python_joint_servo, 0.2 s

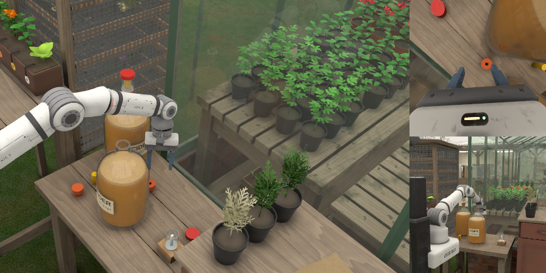R joints -4 64 54 -12 71 130, 749 8 131, -13 -20 -97, -85 52 1, 62. Torso joints 374. Camera 85 -1003 1369, 48 57 -67, 82 -56 11
arm.servo_j([-0.073, 1.114, 0.941, -0.203, 1.245, 2.272])
arm.gripper.move(0.062)
torso.move(0.374)

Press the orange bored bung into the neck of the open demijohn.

arm.servo_j([-0.080, 1.142, 0.934, -0.195, 1.267, 2.443])
